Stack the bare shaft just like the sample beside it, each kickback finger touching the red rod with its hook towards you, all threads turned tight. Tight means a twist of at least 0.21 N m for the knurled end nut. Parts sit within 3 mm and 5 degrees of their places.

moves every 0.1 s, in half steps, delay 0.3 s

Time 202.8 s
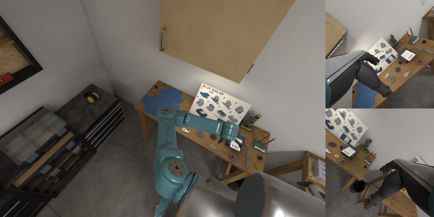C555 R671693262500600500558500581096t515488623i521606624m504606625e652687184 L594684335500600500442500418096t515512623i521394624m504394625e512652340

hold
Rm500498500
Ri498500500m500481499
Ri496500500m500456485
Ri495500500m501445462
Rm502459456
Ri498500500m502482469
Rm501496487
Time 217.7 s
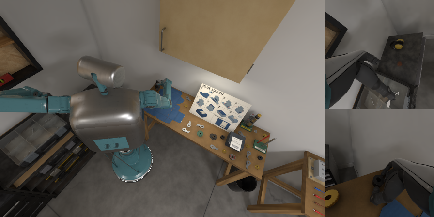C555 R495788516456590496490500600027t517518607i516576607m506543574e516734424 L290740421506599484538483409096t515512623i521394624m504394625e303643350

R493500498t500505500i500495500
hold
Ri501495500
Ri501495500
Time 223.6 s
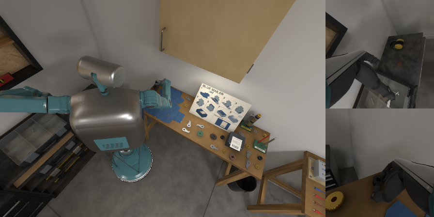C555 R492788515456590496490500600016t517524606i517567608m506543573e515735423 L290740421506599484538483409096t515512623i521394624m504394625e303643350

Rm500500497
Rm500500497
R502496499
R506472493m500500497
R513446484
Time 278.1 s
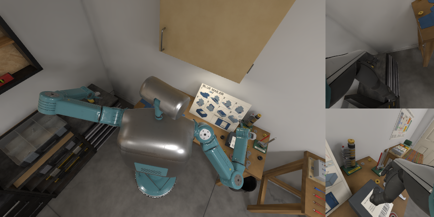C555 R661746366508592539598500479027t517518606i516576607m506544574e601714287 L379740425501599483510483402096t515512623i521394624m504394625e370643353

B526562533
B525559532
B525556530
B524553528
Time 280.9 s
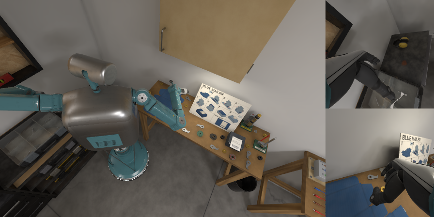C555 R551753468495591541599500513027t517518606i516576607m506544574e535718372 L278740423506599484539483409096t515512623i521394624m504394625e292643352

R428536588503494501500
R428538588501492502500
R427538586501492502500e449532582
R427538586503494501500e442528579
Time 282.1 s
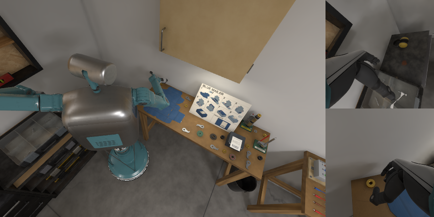C555 R507776522489590542597500526027t517518606i516576607m506544574e508734425 L278740423506599484539483409096t515512623i521394624m504394625e292643352

R500502500
hold
hold
hold
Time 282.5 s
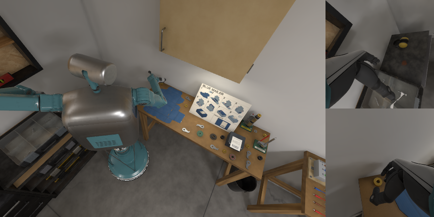C555 R504778526488590542596500527027t517518606i516576607m506544574e505734428 L278740423506599484539483409096t515512623i521394624m504394625e292643352

R512516504
R525532510
R526538512
R518536508501500497500
R510532505
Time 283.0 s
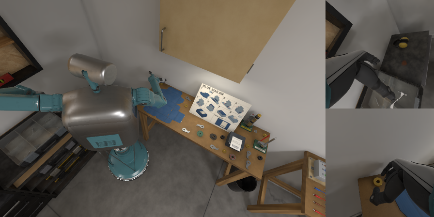C555 R506781526488590542596500527027t517518606i516576607m506544574e505734428 L278740423506599484539483409096t515512623i521394624m504394625e292643352

R503526501
R501516502
hold
hold
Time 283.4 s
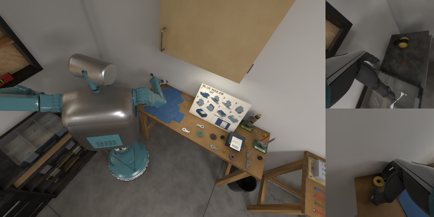C555 R509788528489590543596499526027t517518606i516575607m506544574e503734429 L278740423506599484539483409096t515512623i521394624m504394625e292643352

Rt500504500i501495500
R499506503
hold
R498506501t500503500i501495500
hold
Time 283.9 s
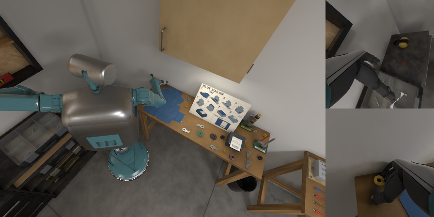C555 R509788528489590543596499526024t517519606i517573607m506544574e503734429 L278740423506599484539483409096t515512623i521394624m504394625e292643352

Rt500502501i500495501
Rt500504501i500495501
Rt499501500i500499499
Rt500505498i501495497m500500498
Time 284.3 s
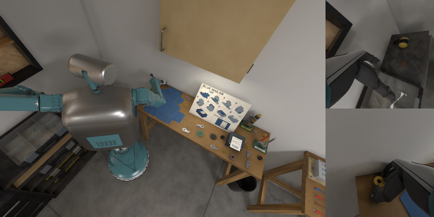C555 R509789528489590543596500527019t517522606i518568607m506544574e502734430 L278740423506599484539483409096t515512623i521394624m504394625e292643352

Rt500509497i502492495m500500497
Rt500510497i502490495m500500497
Rt500511497i502488495m500500497
Rm500500497
Rm500500497
R501502497500498500500m500500497
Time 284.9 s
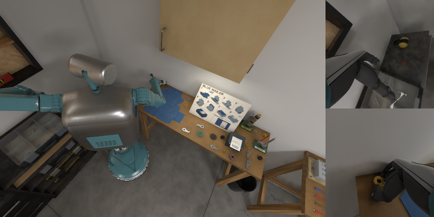C555 R509789528489590543596500527016t518524606i518567607m506544572e502734430 L278740423506599484539483409096t515512623i521394624m504394625e292643352

R502480493500492500500e526496488
R501452485500484500500m500500497e547492476
R497420474500470500500t500509496i502488495m500500497e569484462
R494404462498458501500t500510496i502487495m500500497e587474451
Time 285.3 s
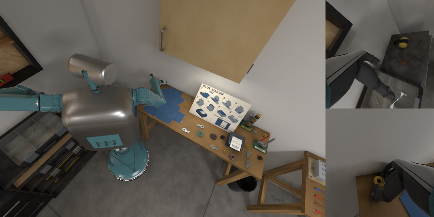C555 R509788528488590543596500527016t518525606i518567608m506544568e503734429 L278740423506599484539483409096t515512623i521394624m504394625e292643352

R492398454498452501500m500501498e594460449
R488398449500450500500m500501498e593446451
R480400446500450500500
R469402445498448501500
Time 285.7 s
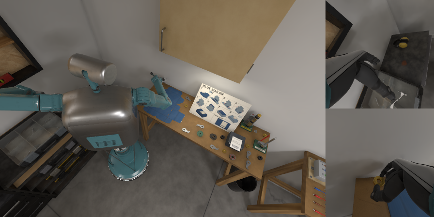C555 R508774523480590539589500546016t518525607i518567608m506544565e516731422 L278740423506599484539483409096t515512623i521394624m504394625e292643352

R452408456498448501500
R434414471499450503500
R422422490499450503500
R420428504500452500500
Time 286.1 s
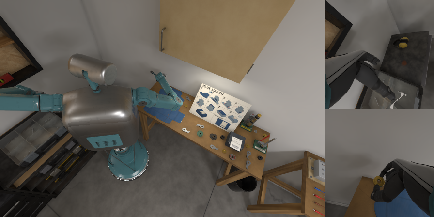C555 R503752511468590529566499575016t518525607i518567608m506545563e534718412 L278740423506599484539483409096t515512623i521394624m504394625e292643352

R434444511500462500500
R449460512501472502500
R473480508t499509496i501489495
R491492503501494502500t499505497i500493497
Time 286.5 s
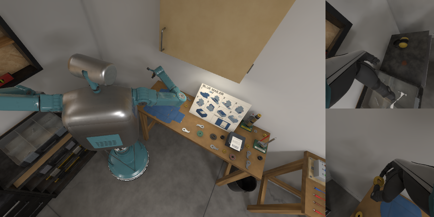C555 R488736507460590516535499594016t518525607i518567608m506545563e538710417 L278740423506599484539483409096t515512623i521394624m504394625e292643352

Rt500504497i501494497
Rt500504498
hold
hold
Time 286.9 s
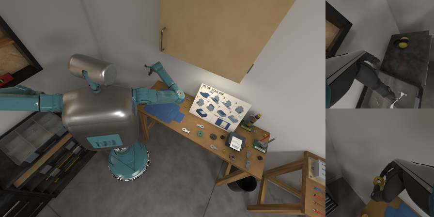C555 R481730508457590511523499597016t517525607i517567608m506545563e536710422 L278740423506599484539483409096t515512623i521394624m504394625e292643352

B499498499
B497494497
B493489494
B489483491
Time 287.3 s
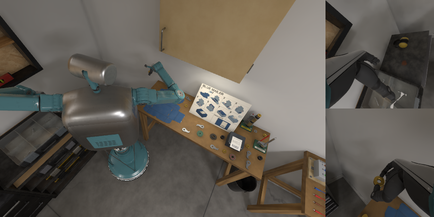C555 R481730509457590511522499597016t517525607i518567608m506545563e536710422 L278740423506599484539483409096t515512623i521394624m504394625e292643352

B486477487
B482472484
B479467482
B476462479
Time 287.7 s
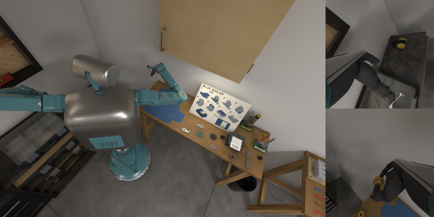C555 R488730505457590511524499597016t517525607i518567608m506545563e542710417 L284740423506599484537483409096t515512623i521394624m504394625e297643352

B474458477
B471454475
B469451473
B466448471
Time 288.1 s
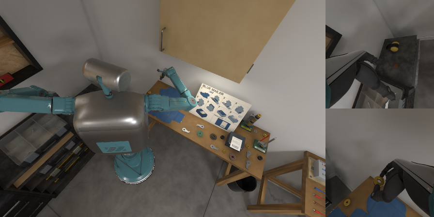C555 R511730494458590514530499595016t517525607i518567608m506545563e560710403 L303740424505598484532483407096t515512623i521394624m504394625e311643352

B465446469
B464444468
B463442468
B462442468
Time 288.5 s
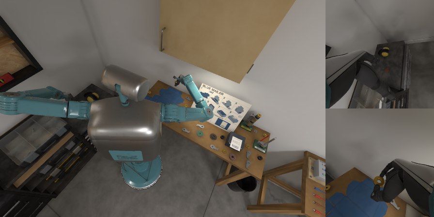C555 R545730475459590517538499593016t517525607i518567608m506545563e586710380 L331740422504598483524483404096t515512623i521394624m504394625e334643350

B462442467
R499500498 B462442467
B463442468
B464444469
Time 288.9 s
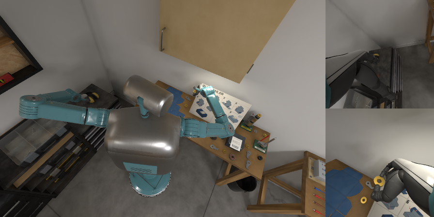C555 R583730448461590521547499588016t517525607i518567608m506545563e613710349 L365740417502598483514483403096t515512623i521394624m504394625e360643345

B466446470
B467449472
B469452473
B472456475
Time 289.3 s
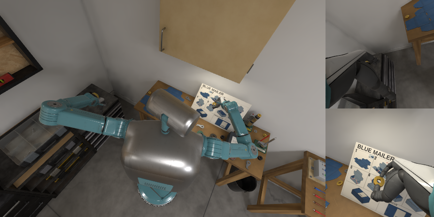C555 R617731417464590525556499583016t517525607i518567608m506545563e638710316 L398740408500599483504483402096t515512623i521394624m504394625e385643337

B474460477
B477464480
B480468483
B484473486
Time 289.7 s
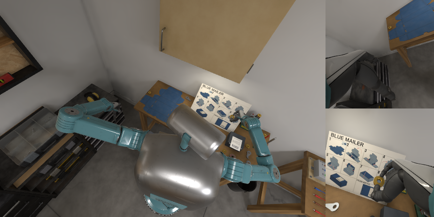C555 R644730388466590528562499578016t517525607i518567608m506545563e656710286 L425739399499599483496483402096t515512623i521394624m504394625e406643329

B487479488
B491485491
B494491495
B497496498
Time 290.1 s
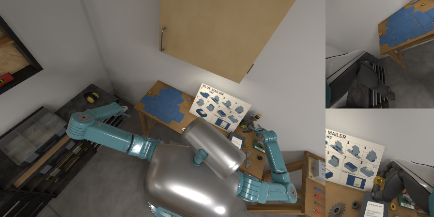C555 R660731368467590530567499575016t517525607i518567608m506545563e666710266 L442739391498599483490483402096t515512623i521394624m504394625e419643322

hold
hold
hold
hold
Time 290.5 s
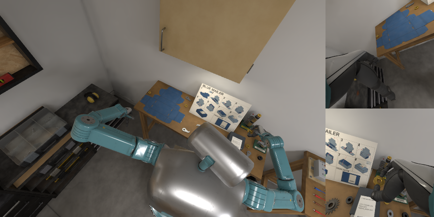C555 R665731362468590531568499573016t517525607i518567608m506545563e670710259 L447739388497599483489483402096t515512623i521394624m504394625e423643320

R524502494500506500500
R550504487500514500500
R578506479500522500500
R596506476500528500500
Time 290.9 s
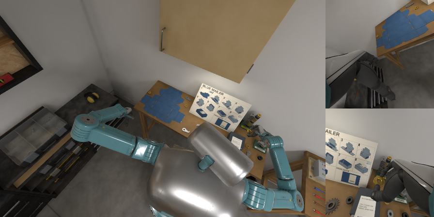C555 R665731362468590531568499573016t517525607i518567608m506545563e669710259 L447740389498599483489483402096t515512623i521394624m504394625e423643320

R606504474500530500500
R606506474500530500500
R606508474498532499500t499504498i501493498
R604510472498532499500t499505497i501492497
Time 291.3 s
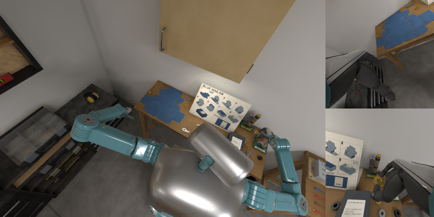C555 R681732358473590535578499562016t517525607i518567608m506545563e670707255 L447740388498599483489483402096t515512623i521394624m504394625e423643320

R600512474500530500500t499507497i501490497
R592514478500526500500t500508496i501489495
R568512484498520499500t501509496i502488495
R546510489498514499500t501510495i503487494
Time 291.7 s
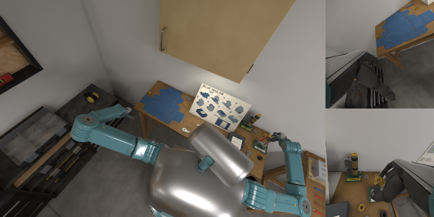C555 R704733353481590540590500543016t517525607i518567608m506545563e671705254 L447740388498599483489483402096t515512623i521394624m504394625e423643320

R526506493500508497500t500508496i502489495
R513502497501504498500t500505498i501492497
Rt500503498i500493497
R502500501
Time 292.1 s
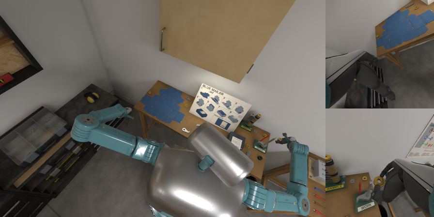C555 R720736349487590542596501529016t517525607i518567609m506545563e671706256 L447740388498599483489483402096t515512623i521394624m504394625e423643320

hold
hold
hold
R490506521
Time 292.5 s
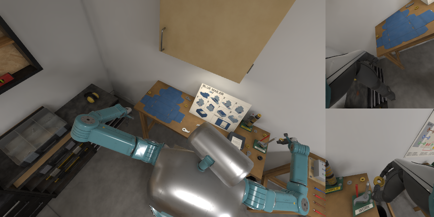C555 R721736349488590542596500527016t517525607i517567609m506545563e671706256 L447740388498599483489483402096t515512623i521394624m504394625e423643320

R482512537
R483520536
R491526524
R495526512
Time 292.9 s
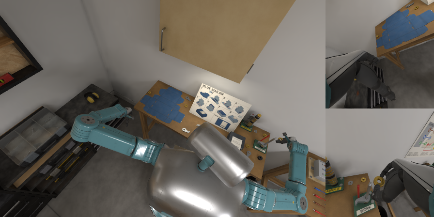C555 R720737351488590543596500527016t517525607i517567609m506545563e671707258 L447740388498599483489483402096t515512623i521394624m504394625e423643320

R497524503
R500526500
R500528500
R500536500
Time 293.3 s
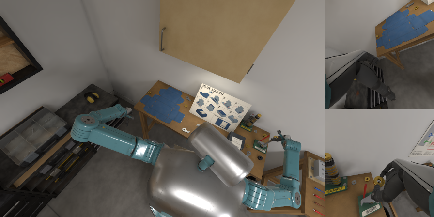C555 R718742356488590542596500527016t517525607i517567609m506545563e669710263 L447740388498599483489483402096t515512623i521394624m504394625e423643320

R500550500
R500570500
R500584500e485524508
R500584500
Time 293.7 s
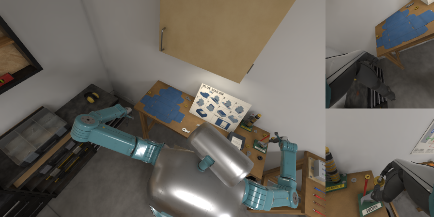C555 R718749356488590543596500527016t517525607i517567609m506545563e668713263 L447740388498599483489483402096t515512623i521394624m504394625e423643320

R500576500
R500560500
R500542500
R500520500
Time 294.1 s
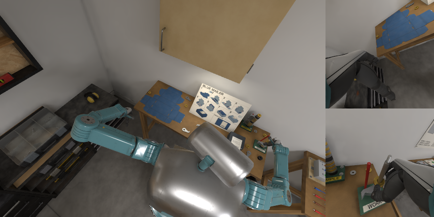C555 R718767356488590542596500527016t517525607i517567608m506545563e665718265 L447740388498599483489483402096t515512623i521394624m504394625e423643320

R500506500
hold
hold
Rt500502499i501496499
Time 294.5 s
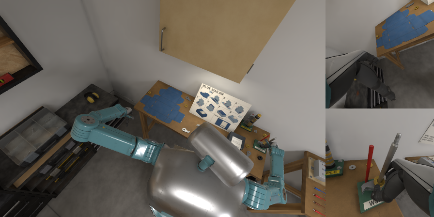C555 R718774356488590543596500527016t517525607i517567608m506545563e662721267 L447740388498599483489483402096t515512623i521394624m504394625e423643320

Rt499500500i500499500
Rt500499500i500501500
Rt500498500i500502500
Rt500497500i500502499
Rt500497500i500503499
